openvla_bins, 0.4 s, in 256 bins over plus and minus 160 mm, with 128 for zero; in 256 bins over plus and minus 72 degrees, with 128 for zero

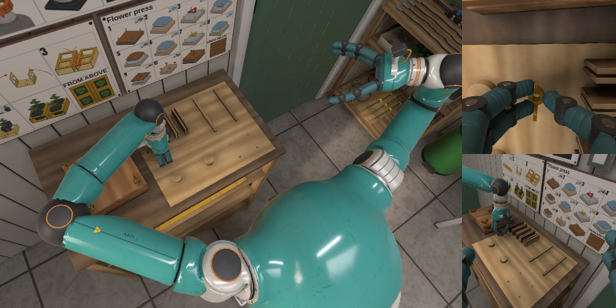R 251 -193 683, -95 -7 31, 17 -94 30, 126, tips 0 -75 146, 12 74 147, -12 74 147. L -219 8 912, -8 46 88, -48 -79 37, 6, tips 0 12 145, 12 -11 146, -12 -11 146. Base. Camera 892, 10 -43 -89

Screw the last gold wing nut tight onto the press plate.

128 128 128 128 128 128 255 128 128 128 128 128 128 128 128 128 101 102 90 141 114 113 0 128 128 128 128 128 128 128 128 128 128 128 128
